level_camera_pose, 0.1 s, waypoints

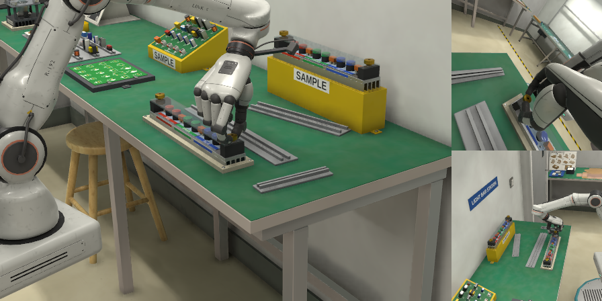R -7 629 1514, -5 100 -6, -45 -8 -89, 8, tips 24 45 154, 25 85 157, 9 64 89, -14 60 80, -31 59 72. Base. Camera 688, -1 39 92, 100 3 0
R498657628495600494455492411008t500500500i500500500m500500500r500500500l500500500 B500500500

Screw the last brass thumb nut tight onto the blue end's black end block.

R499658629492600499413492451000t501508497i502492496l501499501
